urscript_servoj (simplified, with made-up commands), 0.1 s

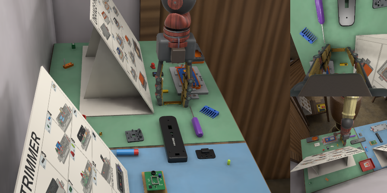R joints 35 22 37 96 0 25 -111, 448 -291 823, -1 0 -100, 97 -23 -1, 54. Torso joints 243. Base. Camera 839 571 1418, -29 -80 -53, -94 33 2
servoj([0.6096, 0.3834, 0.6482, 1.6825, -0.0015, 0.4287, -1.9432])
rq_move(151)
set_torso([0.243])
set_base([0.000, 0.000, 0.0000])

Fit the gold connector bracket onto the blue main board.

servoj([0.6082, 0.3846, 0.6486, 1.6822, -0.0011, 0.4289, -1.9422])
rq_move(184)
set_base([0.000, 0.000, 0.0002])
